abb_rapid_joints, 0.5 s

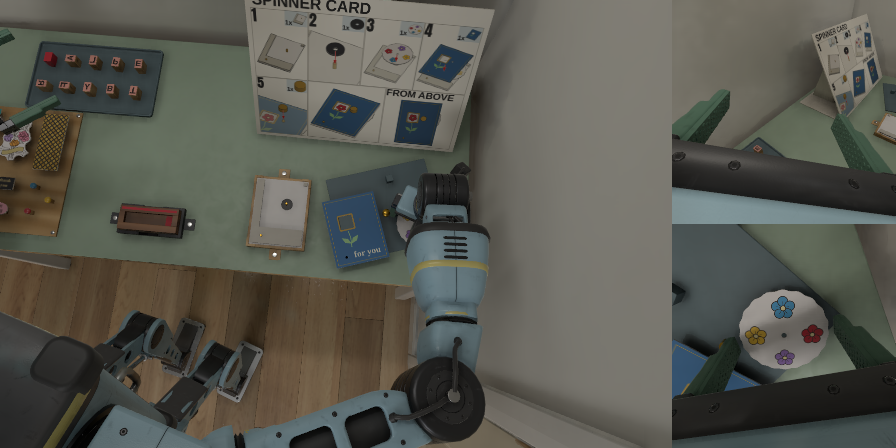R joints 82 57 -79 75 78 -74 -157, 520 -448 31, 1 -1 -100, -8 -100 1, 101. L joints 19 9 16 139 -128 68 -40, 463 235 274, 85 -50 -18, -53 -80 -28, 110. Torso joints 462. Base. Camera 274 -364 946, 20 8 -98, 36 -93 0
T_ROB_R: MoveAbsJ [81.7,56.5,-79.0,75.1,77.9,-74.0,-156.7], vmax, fine, tool0;
T_ROB_R: g_MoveTo 100.6;
T_ROB_L: MoveAbsJ [19.0,9.2,15.8,139.2,-127.8,68.1,-40.2], vmax, fine, tool0;
T_ROB_L: g_MoveTo 110.0;
Set_torso [461.8];
Set_base [0.0,0.0,0.0];

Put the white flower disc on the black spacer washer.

T_ROB_R: MoveAbsJ [81.9,56.1,-79.0,74.4,78.0,-74.4,-157.0], vmax, fine, tool0;
T_ROB_R: g_MoveTo 94.4;
Set_base [-0.1,0.0,0.0];
